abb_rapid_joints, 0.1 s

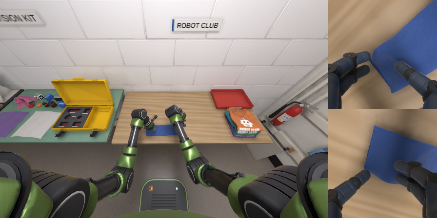R joints -21 14 90 -40 -98 -103, 554 -116 71, 0 0 -100, -44 90 0, 36, tips 0 -27 145, 12 26 146, -12 26 147. L joints -9 7 100 27 -107 56, 547 109 71, 42 2 -91, -65 -69 -31, 36, tips 0 27 145, 12 -26 146, -12 -26 146. Torso joints 657. Base. Head 0 52. Camera 109 0 856, 61 0 -79, 0 -100 0
T_ROB_R: MoveAbsJ [-20.8,14.5,90.2,-40.1,-97.8,-103.1], vmax, fine, tool0;
T_ROB_R: g_MoveTo 36.1;
T_ROB_R: Set_thumb [0.0,-27.0,145.4];
T_ROB_R: Set_index [11.5,26.0,146.4];
T_ROB_R: Set_middle [-11.5,26.3,147.0];
T_ROB_L: MoveAbsJ [-9.2,7.2,100.1,27.4,-106.8,55.8], vmax, fine, tool0;
T_ROB_L: g_MoveTo 36.1;
T_ROB_L: Set_thumb [0.0,27.0,145.1];
T_ROB_L: Set_index [11.5,-26.1,146.4];
T_ROB_L: Set_middle [-11.5,-26.2,146.3];
Set_torso [656.8];
Set_base [0.0,0.0,0.0];
Set_head [0.1,52.0];

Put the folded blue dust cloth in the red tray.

T_ROB_R: MoveAbsJ [-21.4,15.4,87.7,-41.5,-104.0,-93.6], vmax, fine, tool0;
T_ROB_R: g_MoveTo 36.2;
T_ROB_R: Set_thumb [0.0,-27.5,145.4];
T_ROB_R: Set_index [11.5,26.1,146.4];
T_ROB_R: Set_middle [-11.5,26.4,147.0];
T_ROB_L: MoveAbsJ [-6.5,8.1,97.7,36.7,-102.4,76.4], vmax, fine, tool0;
T_ROB_L: Set_thumb [0.0,27.1,145.0];
T_ROB_L: Set_index [11.5,-26.2,146.3];
T_ROB_L: Set_middle [-11.5,-26.3,146.2];
Set_base [-0.1,0.0,0.0];
Set_head [0.1,52.1];
